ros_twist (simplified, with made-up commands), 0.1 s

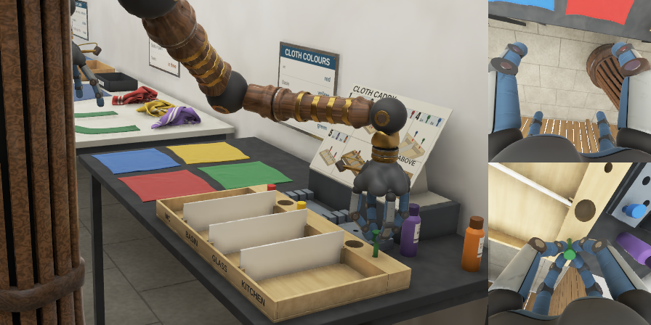R 478 -599 930, 0 0 -100, 67 -74 1, 20, tips 0 -19 178, 20 0 179, -1 20 179, -20 0 178. L 465 426 1109, 0 0 -100, 42 -91 0, 195, tips 0 110 179, 110 0 179, 0 -110 179, -110 0 179. Base. Camera -902 -1104 1521, 81 52 -29, 55 -84 3

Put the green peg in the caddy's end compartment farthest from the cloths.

right_twist: {linear: {x: -0.002, y: 0.005, z: -0.024}, angular: {x: 0.00, y: 0.00, z: 0.00}}
right_gripper: {position: 0.005}
right_thumb: {thumb_x: 0.000, thumb_y: 0.000, thumb_z: 0.000}
right_index: {index_x: 0.000, index_y: 0.000, index_z: 0.000}
right_middle: {middle_x: 0.000, middle_y: 0.000, middle_z: 0.000}
right_ring: {ring_x: 0.000, ring_y: 0.000, ring_z: 0.000}
left_twist: {linear: {x: 0.000, y: 0.000, z: 0.000}, angular: {x: 0.00, y: 0.00, z: 0.00}}
left_gripper: {position: 0.195}
left_thumb: {thumb_x: 0.000, thumb_y: 0.000, thumb_z: 0.000}
left_index: {index_x: 0.000, index_y: 0.000, index_z: 0.000}
left_middle: {middle_x: 0.000, middle_y: 0.000, middle_z: 0.000}
left_ring: {ring_x: 0.000, ring_y: 0.000, ring_z: 0.000}
cmd_vel: {linear: {x: 0.000, y: 0.000}, angular: {z: 0.00}}
